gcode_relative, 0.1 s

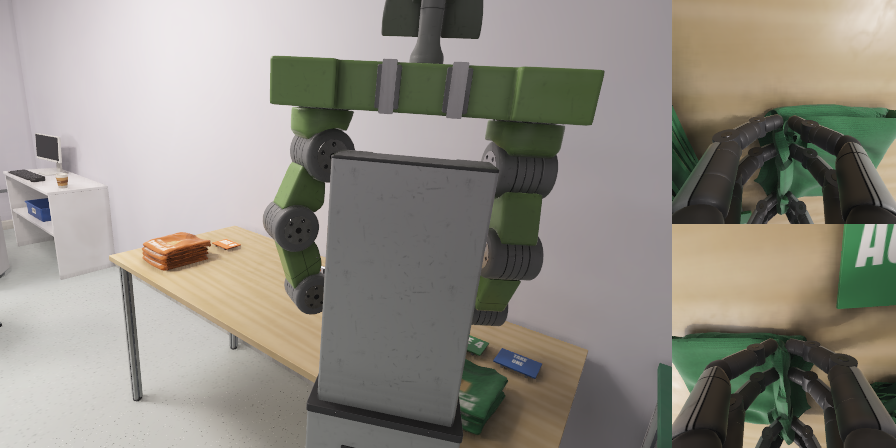R 420 -81 38, -3 16 -99, -49 -86 -12, 8, tips 19 -14 145, 18 10 144, -18 11 145, -18 -12 145. L 299 -15 38, 15 6 -99, 46 88 13, 4, tips 18 11 144, 18 -9 145, -18 -13 145, -18 11 145. Base. Camera -764 -12 733, 94 19 -29, 21 -97 6

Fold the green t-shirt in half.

T1 G91 G1 X-0.6 Y-1.4 Z0.3 A-0.6 B0.4 C0.2 S48.9
T1 M100 (thumb) 0.0 -1.0 -0.1
T1 M100 (middle) 0.0 1.0 -0.3
T1 M100 (ring) 0.0 -1.1 -0.2
T2 G91 G1 X-0.9 Y-1.0 Z0.4 A-0.6 B0.4 C0.1 S47.9
T2 M100 (thumb) 0.0 3.8 -0.1
T2 M100 (index) 0.0 -1.0 -0.2
T2 M100 (middle) 0.0 -1.1 0.0
T2 M100 (ring) 0.0 1.7 0.0
